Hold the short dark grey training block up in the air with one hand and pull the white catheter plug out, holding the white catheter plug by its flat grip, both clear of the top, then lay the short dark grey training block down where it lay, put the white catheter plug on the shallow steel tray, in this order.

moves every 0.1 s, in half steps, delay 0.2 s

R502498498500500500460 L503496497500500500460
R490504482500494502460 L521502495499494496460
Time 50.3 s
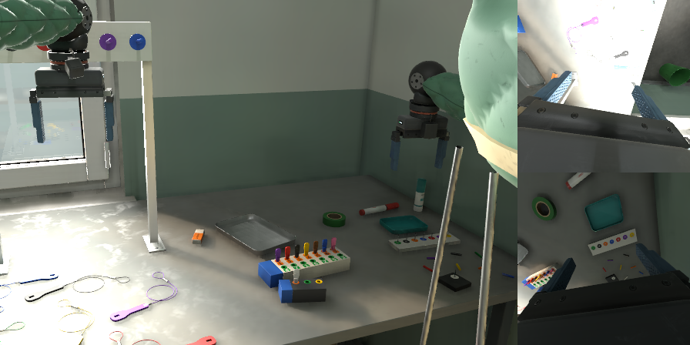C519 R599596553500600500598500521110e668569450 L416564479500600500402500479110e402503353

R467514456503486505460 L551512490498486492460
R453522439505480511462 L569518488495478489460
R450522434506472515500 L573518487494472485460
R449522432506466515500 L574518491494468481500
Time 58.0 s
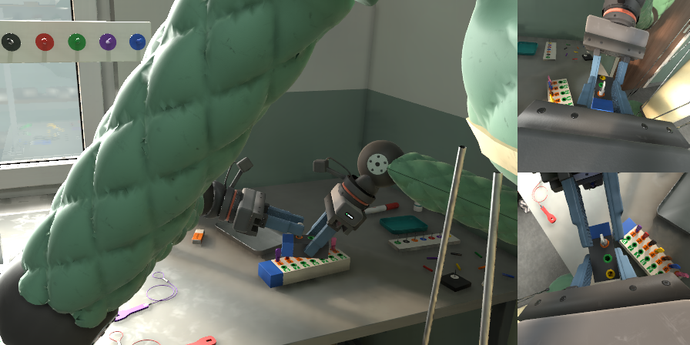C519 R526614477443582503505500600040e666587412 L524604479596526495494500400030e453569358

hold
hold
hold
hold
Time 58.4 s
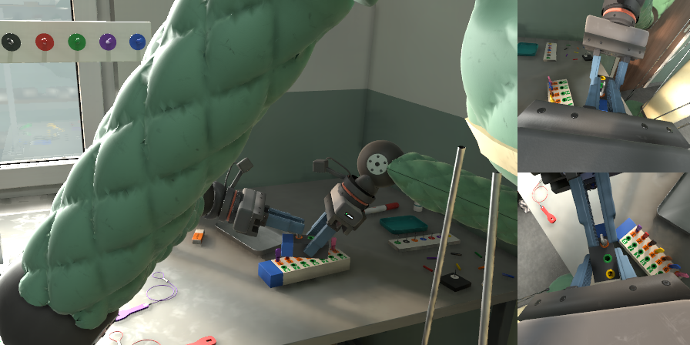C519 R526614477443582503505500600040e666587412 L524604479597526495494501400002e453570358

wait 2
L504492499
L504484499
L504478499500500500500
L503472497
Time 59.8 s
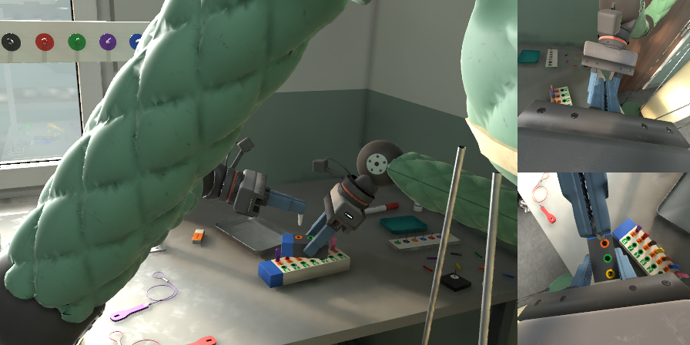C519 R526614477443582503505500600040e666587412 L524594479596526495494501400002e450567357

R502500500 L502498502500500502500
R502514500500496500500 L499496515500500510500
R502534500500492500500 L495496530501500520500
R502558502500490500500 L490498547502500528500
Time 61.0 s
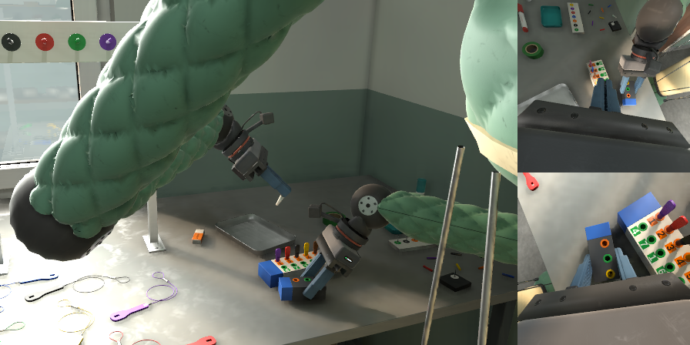C519 R526638477443582493488500599040e667586417 L517598511569572496494500400002e446556391

L482532572503498538500
L481540570503500538500
R502496500 L482544566503500538500
L484552557503500538500
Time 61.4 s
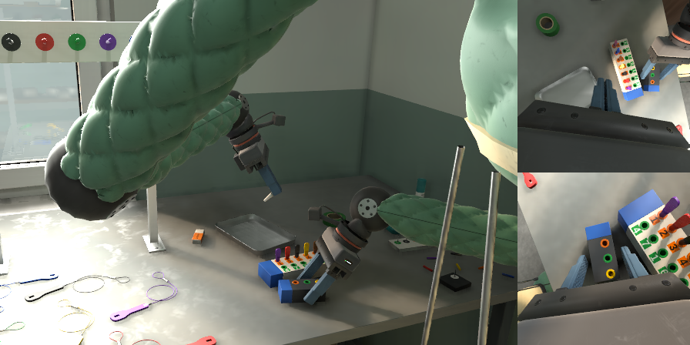C519 R526639477443582493488500599062e666586417 L512606528546589497494500400002e451551408

R504494499e490502500 L485560551503500538500
R506484499 L485568540503500538500
R506468499 L489570531505500538500
R510444498 L490568521505500538500e544494547
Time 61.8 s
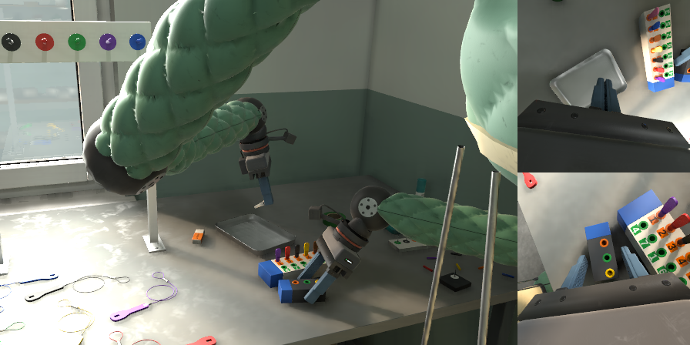C519 R527638477443582493488500599062e666586416 L508620539520598498494499400002e458549420

R512426497 L490558510502500536500
R510414500 L493550506501500533500
R508416500 L496540501501500524500
R506426501 L500530500503500514500
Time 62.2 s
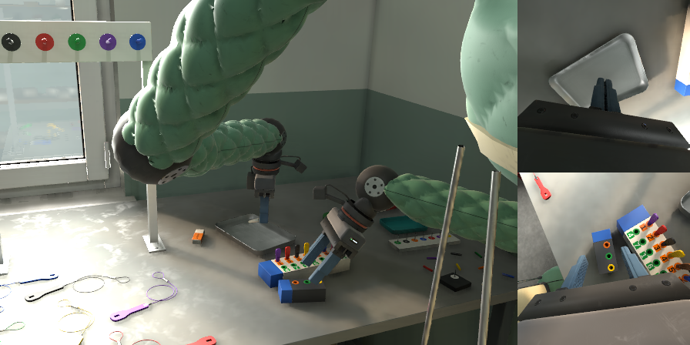C519 R529623477443582493488500599062e670585418 L505633543493600500494499400002e466548428

R504438499 L502522498
R502452498 L501514496
R502464498 L502506498500500500528
R502480498
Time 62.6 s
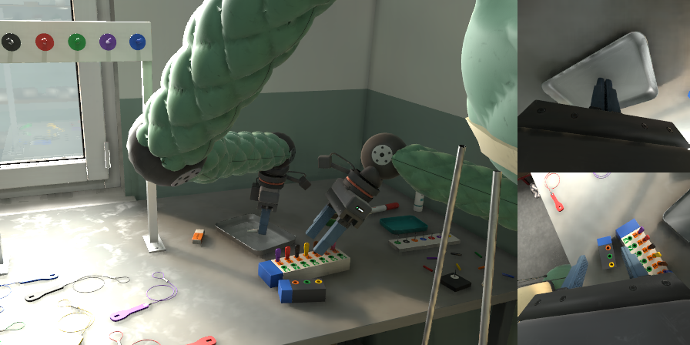C519 R529610477443582493488500599062e671584422 L505639543487599501494500400002e469550428

hold
R502496500
hold
L502498498
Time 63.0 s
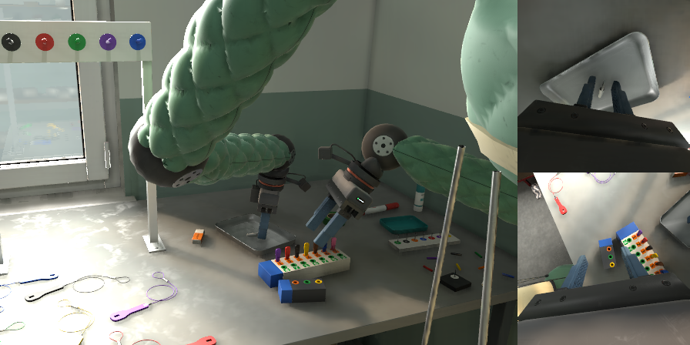C519 R529608478443582493488500599062e671583422 L505640543487599501494500400030e469550428

hold
hold
hold
L502474498
L503450495
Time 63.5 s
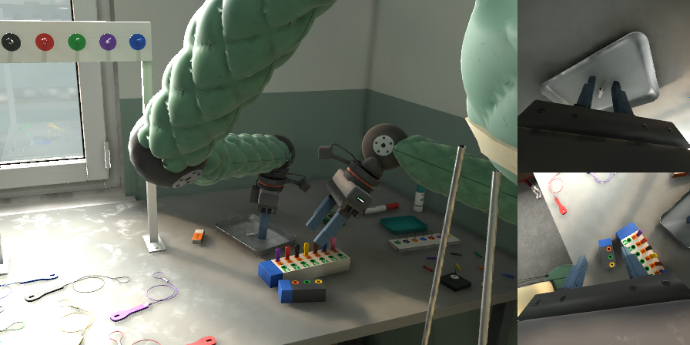C519 R529608478443582493488500599062e671583422 L505640543487599501494500400030e469550428

L504426489e479480505
L503412479e467478499
L505406466e463482490
L506414455e465486483
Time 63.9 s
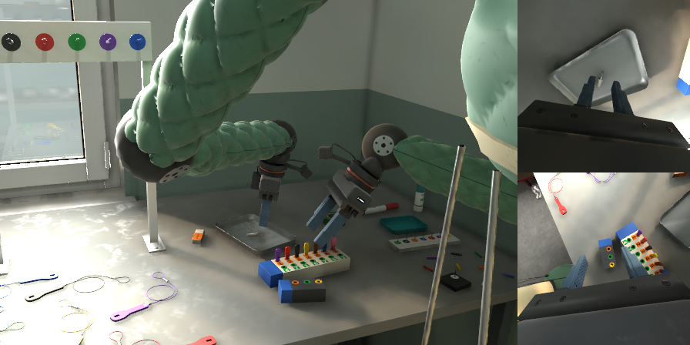C519 R529608478443582493488500599062e671583422 L506625541487599501494501400030e462546426

L508430453e471490482
L507452459e480494486
L504474474
L504490491
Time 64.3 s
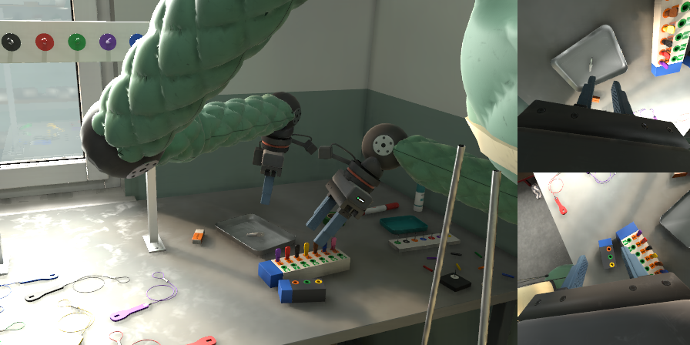C519 R529608477443582493488500599062e671583422 L507611532487599502494501400030e453544420

L503498497
hold
hold
hold
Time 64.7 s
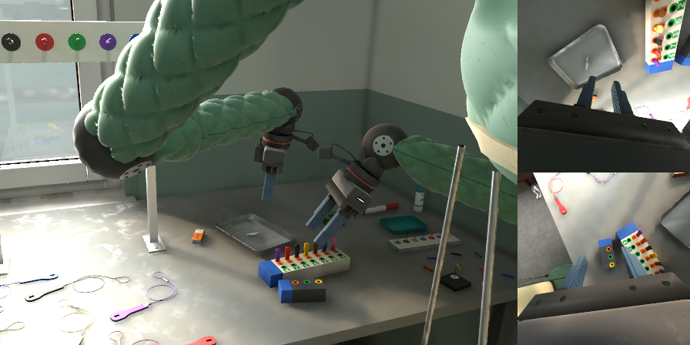C519 R529608478443582493488500599062e671583422 L507610531487599501494500400030e453544420

L502496498
hold
hold
hold
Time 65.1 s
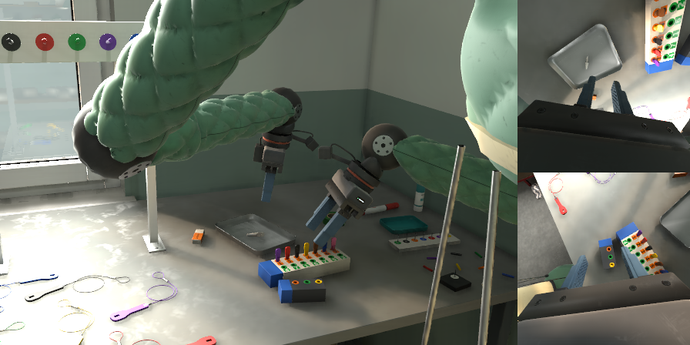C519 R529608477443582493488500599062e671583422 L507610531487599501494500400030e452544420

hold
hold
hold
hold
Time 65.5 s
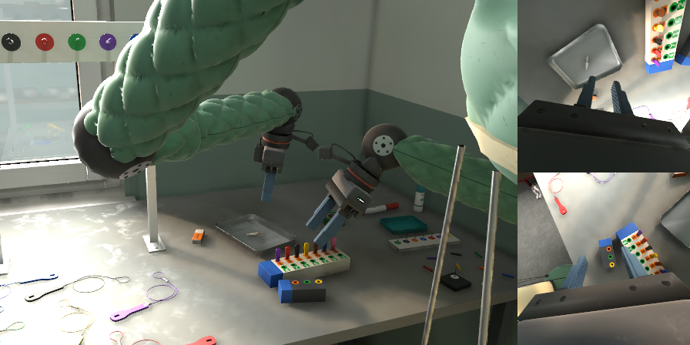C519 R529608478443582493488500599062e671583422 L507610531487599501494500400030e453544420

done
